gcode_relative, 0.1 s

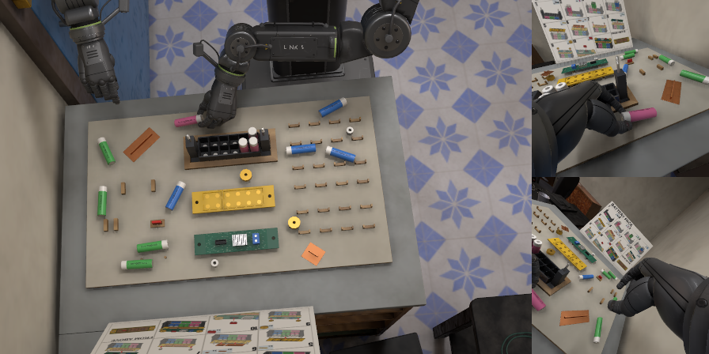R 364 -420 211, 24 4 -97, 96 15 25, 14, tips 13 21 105, 13 58 105, 5 37 63, -8 34 55, -18 33 50. L 356 -276 38, 0 -55 -83, -100 -1 0, 7, tips 13 -25 105, 13 -52 106, 6 -37 60, -8 -34 54, -18 -34 48. Base. Camera 960 -101 1364, -32 -3 -95, 7 100 -6

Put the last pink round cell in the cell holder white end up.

T1 G91 G1 X0.0 Y0.0 Z0.0 A0.0 B0.0 C0.0 S13.3
T2 G91 G1 X0.0 Y-0.1 Z4.9 A0.0 B0.0 C0.0 S0.0
